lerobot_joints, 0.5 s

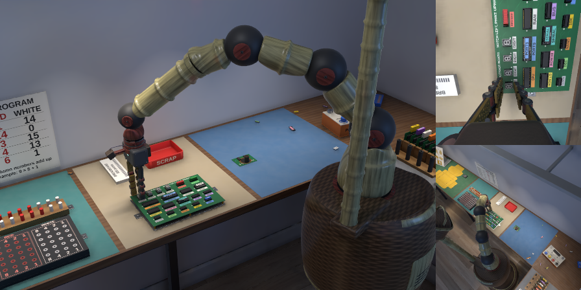R joints -34 40 24 65 0 50 139, 623 399 45, 0 0 -100, -96 27 0, 27. Torso joints 248. Base. Camera -521 1213 990, 60 -63 -49, -73 -69 -1
{"j1.pos": -33.9, "j2.pos": 39.9, "j3.pos": 24.5, "j4.pos": 65.4, "j5.pos": 0.1, "j6.pos": 49.7, "j7.pos": 139.4, "grip.pos": 20, "t1.pos": 248.4, "forward.pos": 0.0, "left.pos": 0.0, "turn_left.pos": 0.0}

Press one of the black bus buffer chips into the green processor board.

{"j1.pos": -30.8, "j2.pos": 28.3, "j3.pos": 27.2, "j4.pos": 75.6, "j5.pos": 0.0, "j6.pos": 48.5, "j7.pos": 139.9, "grip.pos": 14, "t1.pos": 248.4, "forward.pos": 0.0, "left.pos": 0.0, "turn_left.pos": 0.0}
